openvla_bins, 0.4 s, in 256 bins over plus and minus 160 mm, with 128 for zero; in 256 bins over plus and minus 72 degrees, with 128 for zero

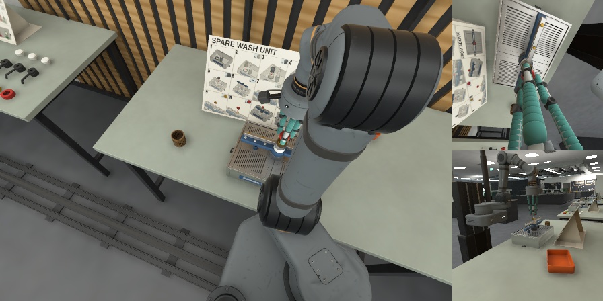R 180 -47 666, 0 49 87, 63 68 -38, 29. Base. Camera 1579, 0 -49 -87

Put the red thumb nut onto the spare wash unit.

127 129 129 128 128 128 0 128 128 128
